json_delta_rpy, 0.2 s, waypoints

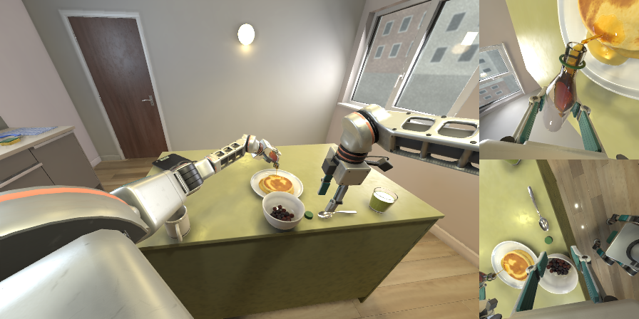R 600 63 171, 14 9 -99, -80 -58 -17, 56. L 898 392 93, 82 -17 -55, -36 60 -71, 51. Camera 113 55 545, 69 52 -50, 60 -80 0

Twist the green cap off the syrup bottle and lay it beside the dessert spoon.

{"right": {"position": {"x": -0.3, "y": -0.2, "z": 0.2}, "rotation": {"roll": 0.1, "pitch": 0.0, "yaw": 0.0}}, "left": {"position": {"x": -0.4, "y": -0.1, "z": 1.0}, "grip": 0.29}}
